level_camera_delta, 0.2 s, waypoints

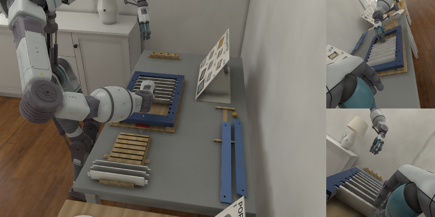R -68 868 1286, 10 84 53, 14 -54 83, 7, tips 22 44 153, 31 71 155, 5 71 154. L -120 744 1805, 1 100 0, -31 0 95, 50, tips 22 -23 153, 29 -93 155, 6 -93 154. Base. Camera 1736, 0 59 81, 100 0 0

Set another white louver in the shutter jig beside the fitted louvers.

R475461381487500503505t500497499i499503500m500502500 L500500500500500500501t500501500 B500500500
